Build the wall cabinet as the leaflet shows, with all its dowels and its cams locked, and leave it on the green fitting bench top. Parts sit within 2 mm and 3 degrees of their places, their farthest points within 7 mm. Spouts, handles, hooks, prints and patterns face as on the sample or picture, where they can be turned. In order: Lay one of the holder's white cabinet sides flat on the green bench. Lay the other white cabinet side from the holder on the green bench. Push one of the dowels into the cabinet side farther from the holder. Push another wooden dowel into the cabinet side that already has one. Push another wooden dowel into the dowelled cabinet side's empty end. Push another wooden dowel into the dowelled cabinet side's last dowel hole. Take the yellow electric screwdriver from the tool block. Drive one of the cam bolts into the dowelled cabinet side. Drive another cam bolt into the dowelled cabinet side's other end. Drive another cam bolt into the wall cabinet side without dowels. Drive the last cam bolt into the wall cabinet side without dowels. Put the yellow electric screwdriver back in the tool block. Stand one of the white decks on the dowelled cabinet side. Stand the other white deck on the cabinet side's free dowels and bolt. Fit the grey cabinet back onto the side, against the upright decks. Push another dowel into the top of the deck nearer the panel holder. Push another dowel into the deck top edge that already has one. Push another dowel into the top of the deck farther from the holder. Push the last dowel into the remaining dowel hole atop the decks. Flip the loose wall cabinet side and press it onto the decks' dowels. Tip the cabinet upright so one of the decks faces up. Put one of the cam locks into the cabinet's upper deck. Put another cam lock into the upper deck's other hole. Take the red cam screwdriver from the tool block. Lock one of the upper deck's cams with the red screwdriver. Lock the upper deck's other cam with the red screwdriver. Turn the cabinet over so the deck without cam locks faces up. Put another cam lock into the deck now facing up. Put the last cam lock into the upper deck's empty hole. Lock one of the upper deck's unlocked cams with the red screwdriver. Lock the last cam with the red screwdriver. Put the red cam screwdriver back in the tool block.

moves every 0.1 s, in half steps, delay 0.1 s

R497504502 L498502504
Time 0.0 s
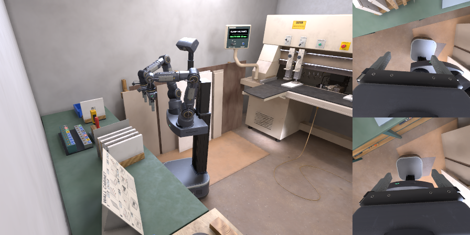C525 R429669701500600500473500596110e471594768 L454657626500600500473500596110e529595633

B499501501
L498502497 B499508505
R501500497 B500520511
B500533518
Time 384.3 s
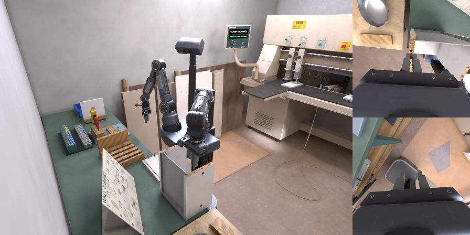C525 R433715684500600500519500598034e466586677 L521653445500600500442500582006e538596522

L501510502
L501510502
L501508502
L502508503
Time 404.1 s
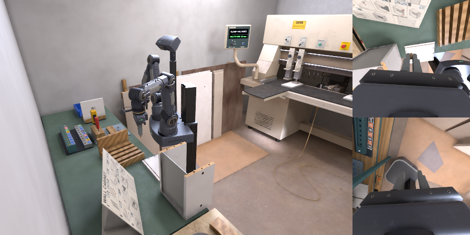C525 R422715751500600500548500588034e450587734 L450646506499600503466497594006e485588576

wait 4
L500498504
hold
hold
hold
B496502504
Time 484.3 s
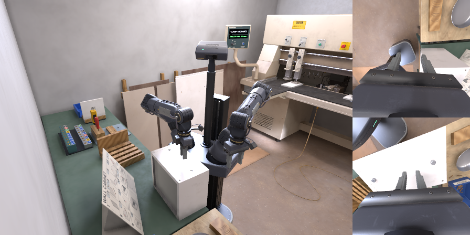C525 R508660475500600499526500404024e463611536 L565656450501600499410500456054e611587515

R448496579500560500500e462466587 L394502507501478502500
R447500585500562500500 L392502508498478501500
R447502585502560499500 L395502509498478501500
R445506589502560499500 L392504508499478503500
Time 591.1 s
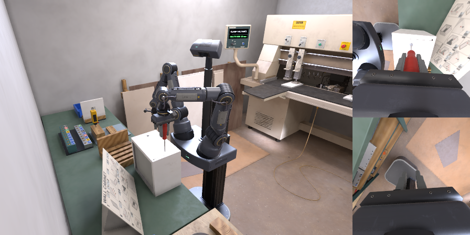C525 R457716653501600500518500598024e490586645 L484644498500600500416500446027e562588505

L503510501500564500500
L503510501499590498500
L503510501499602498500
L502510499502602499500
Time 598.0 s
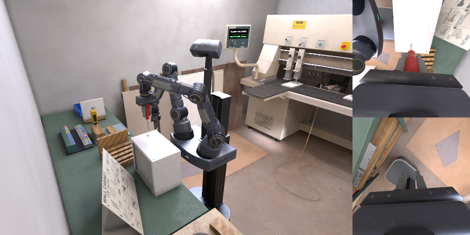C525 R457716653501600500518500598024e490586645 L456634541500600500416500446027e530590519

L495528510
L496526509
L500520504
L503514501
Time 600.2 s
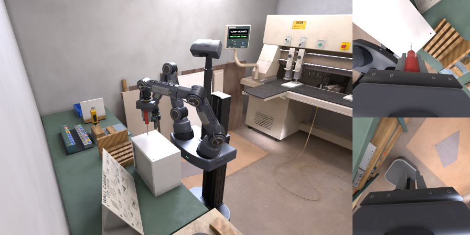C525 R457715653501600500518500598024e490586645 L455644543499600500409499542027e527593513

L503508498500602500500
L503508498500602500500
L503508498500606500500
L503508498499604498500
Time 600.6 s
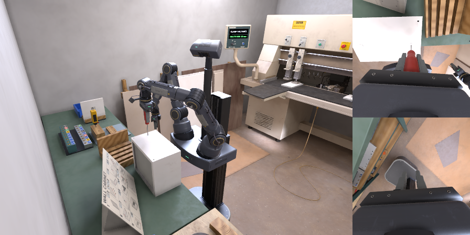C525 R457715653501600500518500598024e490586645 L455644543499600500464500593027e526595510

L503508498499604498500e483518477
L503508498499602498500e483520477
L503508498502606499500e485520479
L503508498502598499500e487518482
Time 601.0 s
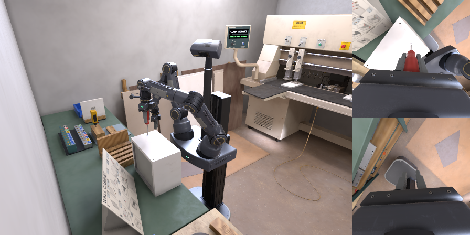C525 R457715653501600500518500598024e490586645 L455644543500600500538500592027e523598506

L502508499500592500500e485518483
L502508499500576500500
L502508499499560498500
L504508500499540498500
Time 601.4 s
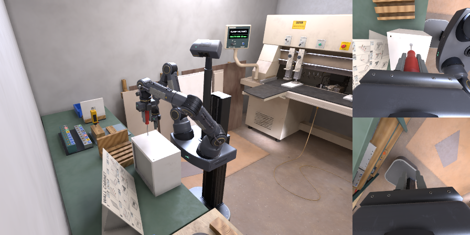C525 R457715653501600500518500598024e490586645 L455644543500600500587500550027e521602503

L504508500500526500500
hold
L503508498502506499500
hold
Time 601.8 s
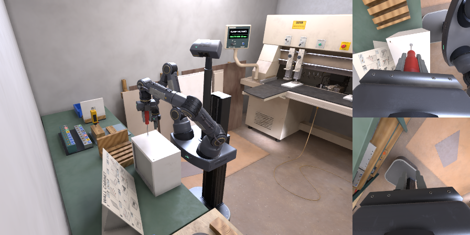C525 R457715653501600500518500598024e490586645 L455644543499600500595501532027e520602502

hold
L503508501499502498500
hold
hold
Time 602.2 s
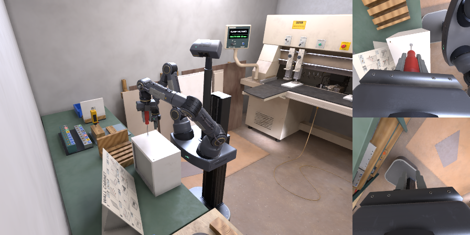C525 R457715653501600500518500598024e490586645 L455644543499600500595500531027e520602502

hold
L503508498500514500500
L503508498500522500500
hold
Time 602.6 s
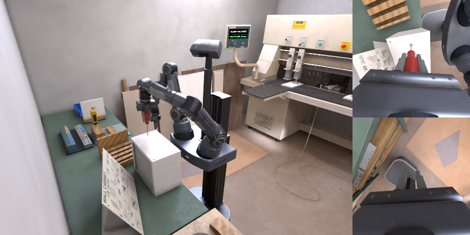C525 R457715653501600500518500598024e490586645 L455644543499600500596501529027e520603502

L502510499499508498500
hold
L504510500
hold
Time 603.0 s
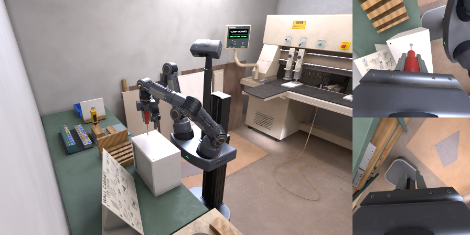C525 R457715653501600500518500598024e490586645 L455644543499600500597501523027e520603502

hold
hold
L502504499501492497500
L503498498501482497500
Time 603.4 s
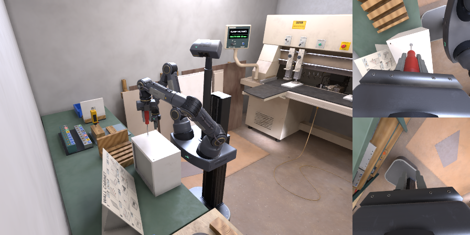C525 R457715653501600500518500598024e490586645 L455644543499600500597501523027e520603502

L503478498500484500500
L502460496500488500500
L494460490498472501500
L483472480499450503500
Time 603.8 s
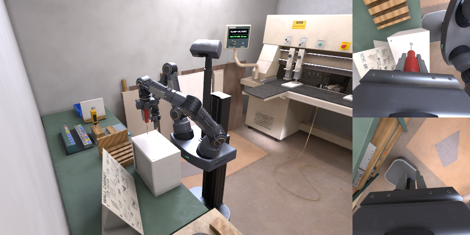C525 R457715653501600500518500598024e490586645 L455639542500600500594500534027e520602504

L474478469501426502500e489502512
L467482462501410502500e484504512
L466486460501400502500e483504515
L467490459502396503500
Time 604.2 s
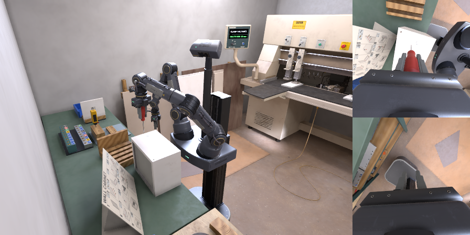C525 R457715653501600500518500598024e490586645 L449635536499600500566500575027e517602507

L470496460502396503500
L471500461503396501500
L474506462503396501500
L475510464503394501500
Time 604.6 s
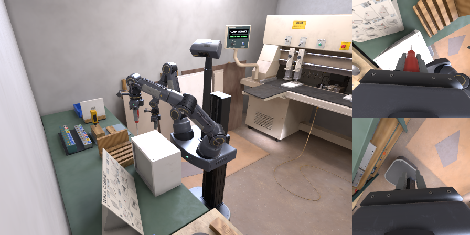C525 R457715653501600500518500598024e490586645 L441634528498600501494499600027e514602510

L478516464503396501500
L479522466502398499500e482518497
L480528465502398499500e482518494
L482536467502398499500e488516496
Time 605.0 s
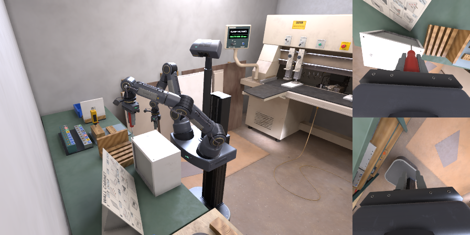C525 R457715653501600500518500598024e490586645 L436637520498600500425498566027e510605511

L484542467502396499500
L484546467502396499500
L486550471502404499500
L489550474500412500500
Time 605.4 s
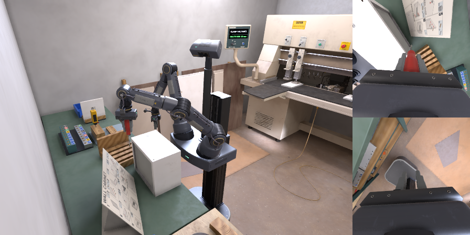C525 R457715653501600500518500598024e490586645 L431646513499600500400499496027e508608510

L493540481499432498500
L497526488499454498500
L500512493500478500500
L503502498
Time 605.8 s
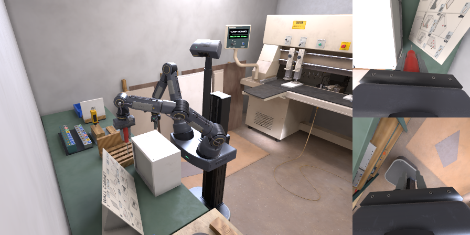C525 R457715653501600500518500598024e490586645 L429655509500600500415500447027e506610509

hold
hold
L503498501500500500500
hold
B500498500
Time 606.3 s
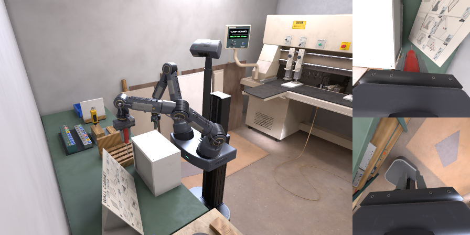C525 R457715653501600500518500598024e490586645 L429656509500600500417500444027e506610509

B500494500
B500487500
B500479500
B500472500
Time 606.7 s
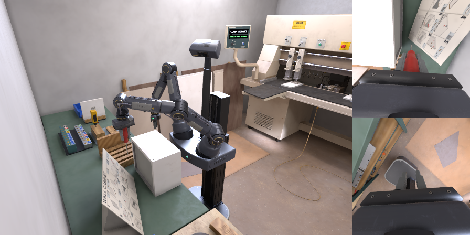C525 R455715656501600500518500598024e488586647 L427656511500600500417500444027e505610511

B501466500
B501459500
B501454501
B501450501
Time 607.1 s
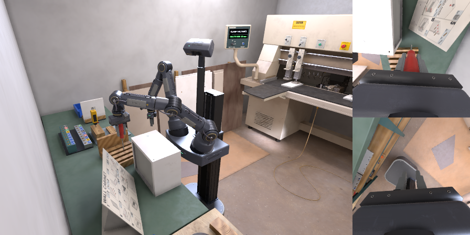C525 R445715669501600500518500598024e480586659 L417656525500600500417500444027e496610523

L503496501 B501444500
B500439500
B500435500
B501433501
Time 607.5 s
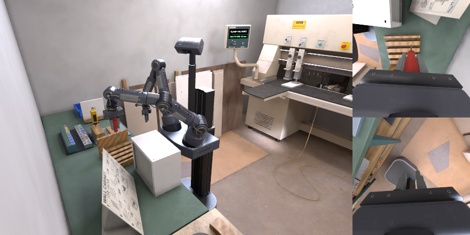C525 R431715689501600500518500598024e466586679 L403656545500600500417500444027e483610543

B501430500
B501428500
B501428500
B501428501
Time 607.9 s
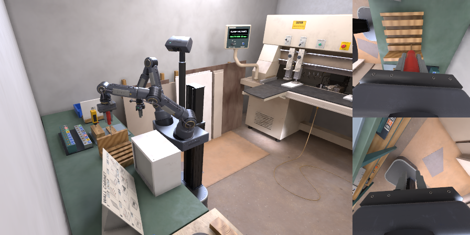C525 R413715714501600500518500598024e448587704 L386656570500600500417500444027e465610568

B501429501
B501431500
B501430500
B501434500
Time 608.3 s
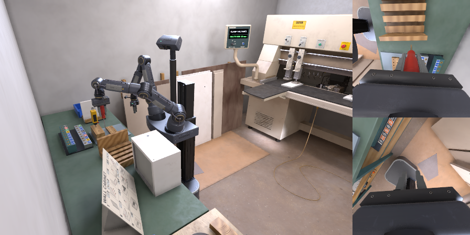C525 R396715739501600500518500598024e431586729 L368656595500600500417500444027e447610593

B501436501
B501440501
B501441503
B499444504
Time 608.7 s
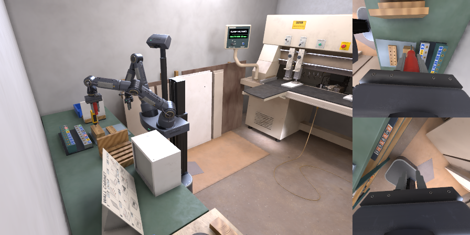C525 R378714756501600502518498598024e415586751 L350658610501600502417502444027e432609615

B498453499
R511500510498500501500 B499462498
B501470499
R504498502 L505506497 B502477500
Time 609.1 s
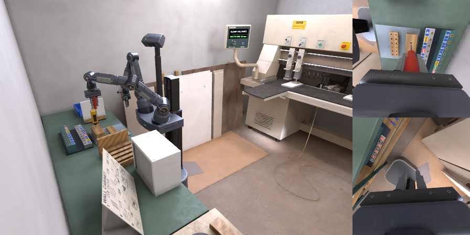C525 R369715777501600500519499598024e403586769 L342655633500600500417500444027e424606634

B502483500
B501489499
L502504503
L503504501
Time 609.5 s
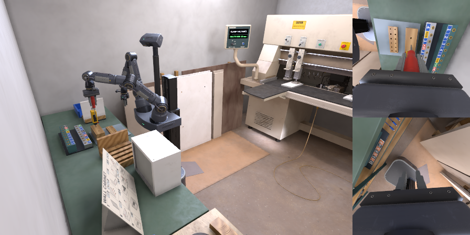C525 R364715783500600500518500598024e397586775 L337655638500600500417500444027e418606640

hold
hold
hold
hold
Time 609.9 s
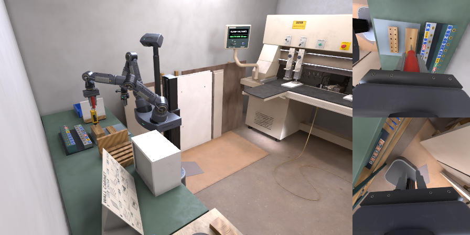C525 R365715782500600501518499598024e398586775 L338656637500600500417500444027e418607640

hold
hold
hold
hold
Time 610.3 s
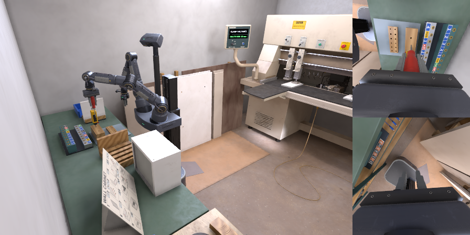C525 R365715782501600501518499598024e398586775 L338656638500600500417500444027e418607640

L505518504
L505536504
L504558502
L504574502
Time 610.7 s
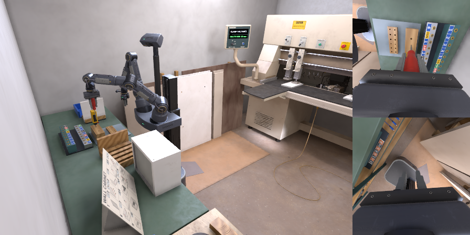C525 R365715783500600501518499598024e398586775 L338661638500600500417500444027e419607639

L504582502
L503576501
L504560502
L502542503
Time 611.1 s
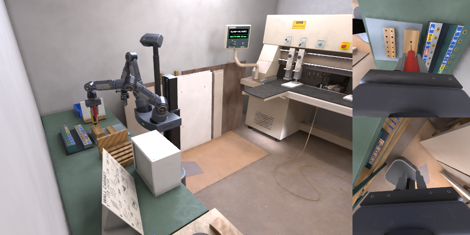C525 R365715782500600501518499598024e398586775 L338677637500600500417500444027e419608636

L502522503
hold
hold
hold
hold
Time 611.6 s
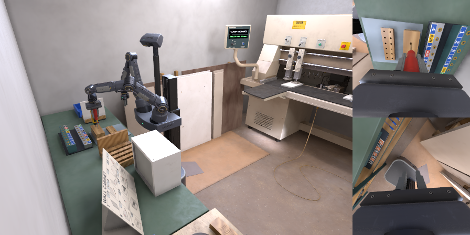C525 R365715782500600501518499598024e398586775 L338681637500600500417500444027e418609635

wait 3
L501500506
L501502509
hold
L501502506
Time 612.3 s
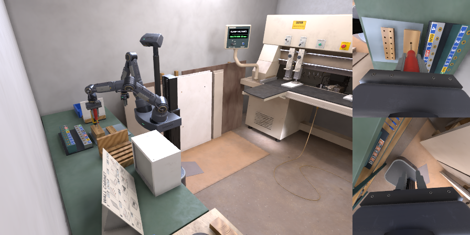C525 R365715782500600501518499598024e398586775 L338681638500600500417500444027e418609635

L501502506
hold
hold
L502500503
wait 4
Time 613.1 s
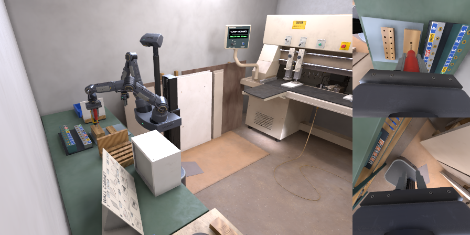C525 R365715782500600501518499598024e398586775 L338681638500600500417500444027e418609636

L504510502
L506518499
L506522499
L504520502
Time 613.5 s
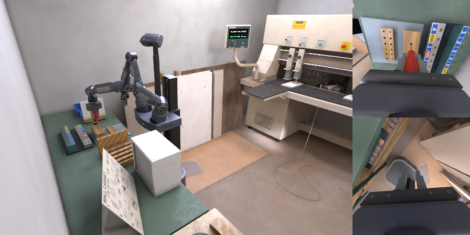C525 R365715782500600501518499598024e398586775 L339684637500600500417500444027e418610635

L503520505
L502518503e481532481
L502512503
hold
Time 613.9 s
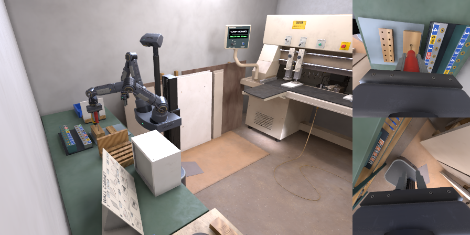C525 R365715782501600501518499598024e398586775 L339688637500600500417500444027e417611634

hold
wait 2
L500516504
L500534504
L502546503
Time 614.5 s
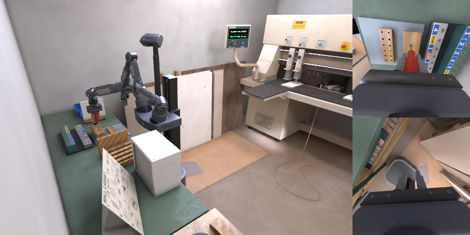C525 R365715782500600501518499598024e398586775 L339689637500600500417500444027e417611633

L502546503
L502542503
L502536503498500501527
L502522503
